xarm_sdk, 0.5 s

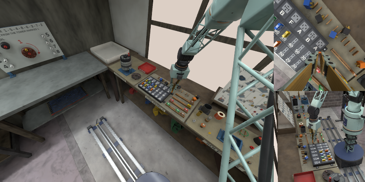R 683 463 72, 0 -2 -100, 63 -78 1, 7. Base. Camera 35 267 710, 47 48 -74, 71 -70 0
arm.set_servo_cartesian([683.1, 463.1, 71.7, 179.1, 0.4, 39.0])
arm.set_gripper_position(35)
base.move(0.0, 0.0, 0.0)

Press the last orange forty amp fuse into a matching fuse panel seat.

arm.set_servo_cartesian([646.5, 562.8, 70.5, 179.9, 0.2, 4.4])
arm.set_gripper_position(0)
base.move(0.0, -0.2, 0.0)
